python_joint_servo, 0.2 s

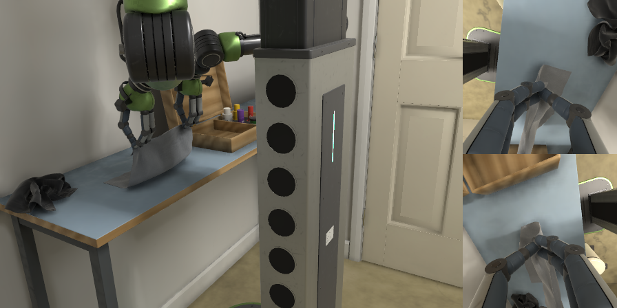R joints -53 -30 120 -44 -69 -108, 292 -90 126, 13 -2 -99, -98 17 -14, 0, tips 0 -10 145, 12 1 145, -12 2 147. L joints -48 -33 121 -44 -65 -111, 291 116 127, 14 2 -99, 97 17 14, 0, tips 0 6 145, 12 -1 145, -12 -5 147. Torso joints 780. Base. Camera -485 834 443, 53 -78 -33, -83 -55 -4
right.servo_j([-0.918, -0.530, 2.090, -0.776, -1.210, -1.893])
right.gripper.move(0.000)
right.move_thumb(0.000, -0.010, 0.145)
right.move_index(0.012, 0.001, 0.145)
right.move_middle(-0.012, 0.002, 0.147)
left.servo_j([-0.837, -0.584, 2.118, -0.770, -1.139, -1.936])
left.gripper.move(0.000)
left.move_thumb(0.000, 0.006, 0.145)
left.move_index(0.012, -0.001, 0.145)
left.move_middle(-0.012, -0.005, 0.147)
torso.move(0.780)
base.move(0.000, 0.000, 0.000)

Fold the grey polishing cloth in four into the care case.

right.servo_j([-0.997, -0.562, 2.105, -0.779, -1.254, -1.834])
right.move_thumb(0.000, 0.010, 0.134)
right.move_index(0.012, -0.012, 0.138)
right.move_middle(-0.012, -0.015, 0.138)
left.servo_j([-0.909, -0.621, 2.134, -0.770, -1.166, -1.883])
left.move_thumb(0.000, -0.014, 0.134)
left.move_index(0.012, 0.011, 0.138)
left.move_middle(-0.012, 0.013, 0.138)
